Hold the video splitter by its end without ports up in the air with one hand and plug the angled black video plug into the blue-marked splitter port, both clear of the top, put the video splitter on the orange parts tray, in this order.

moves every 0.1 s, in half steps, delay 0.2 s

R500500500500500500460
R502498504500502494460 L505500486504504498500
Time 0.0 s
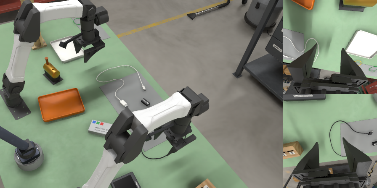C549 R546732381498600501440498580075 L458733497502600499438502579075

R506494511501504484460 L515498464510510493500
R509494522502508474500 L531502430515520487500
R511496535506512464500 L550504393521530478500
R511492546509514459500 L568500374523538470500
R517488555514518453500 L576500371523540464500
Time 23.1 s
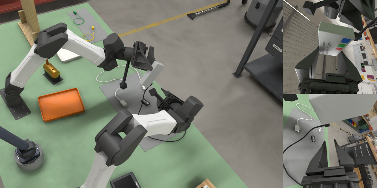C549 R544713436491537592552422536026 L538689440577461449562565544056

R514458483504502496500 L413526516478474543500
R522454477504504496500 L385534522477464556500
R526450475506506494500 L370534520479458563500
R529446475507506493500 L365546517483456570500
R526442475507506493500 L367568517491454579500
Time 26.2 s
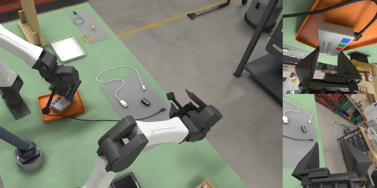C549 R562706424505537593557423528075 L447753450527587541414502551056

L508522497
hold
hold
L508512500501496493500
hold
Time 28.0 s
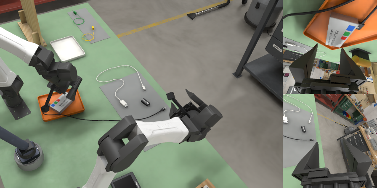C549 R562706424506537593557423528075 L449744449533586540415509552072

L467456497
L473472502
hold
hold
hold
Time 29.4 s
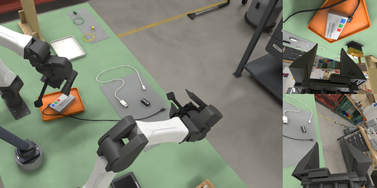C549 R562706424506537593557423528075 L445734446529587540414505551072

done
